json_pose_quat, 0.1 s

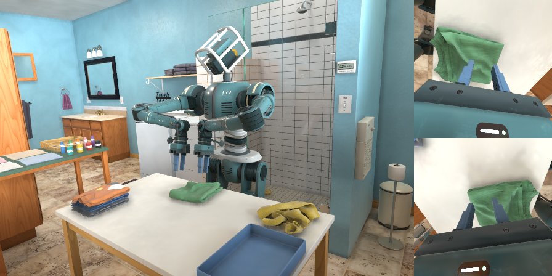R 350 -82 967, 25 4 -97, -96 -15 -25, 40. L 321 47 969, 24 4 -97, 96 15 24, 40. Base. Camera 1279 872 1382, -76 -62 -20, -63 78 -5
{"right": {"position": [0.350, -0.082, 0.967], "rotation": [0.097, -0.755, 0.644, -0.080], "gripper": 0.040}, "left": {"position": [0.321, 0.047, 0.969], "rotation": [0.078, 0.647, 0.753, 0.092], "gripper": 0.040}, "base": [0.000, 0.000, 0.000]}

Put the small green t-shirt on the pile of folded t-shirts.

{"right": {"position": [0.354, -0.080, 0.964], "rotation": [0.084, -0.756, 0.646, -0.067]}, "left": {"position": [0.326, 0.049, 0.965], "rotation": [0.065, 0.649, 0.754, 0.079]}}
